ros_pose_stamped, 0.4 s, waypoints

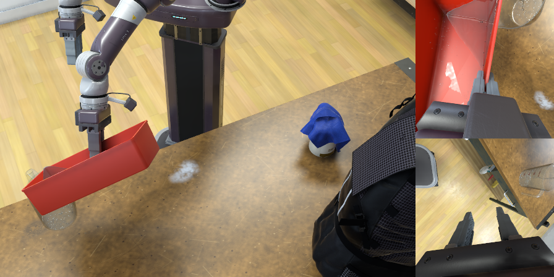R 395 -167 1177, 39 11 -91, 88 23 41, 45. L 714 64 1189, 53 17 -83, -83 -11 -55, 7. Camera 1429 597 2260, -61 -21 -76, -32 95 0
right_pose: {position: {x: 0.3952, y: -0.1671, z: 1.1766}, orientation: {x: 0.597, y: 0.775, z: 0.169, w: 0.124}}
right_gripper: {position: 0.0452}
left_pose: {position: {x: 0.7137, y: 0.0637, z: 1.1890}, orientation: {x: -0.730, y: 0.620, z: -0.152, w: 0.245}}
left_gripper: {position: 0.0073}

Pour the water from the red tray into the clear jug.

right_pose: {position: {x: 0.3949, y: -0.1670, z: 1.1766}, orientation: {x: 0.596, y: 0.775, z: 0.168, w: 0.124}}
left_pose: {position: {x: 0.7191, y: 0.0627, z: 1.1947}, orientation: {x: -0.708, y: 0.632, z: -0.158, w: 0.272}}
left_gripper: {position: 0.0003}
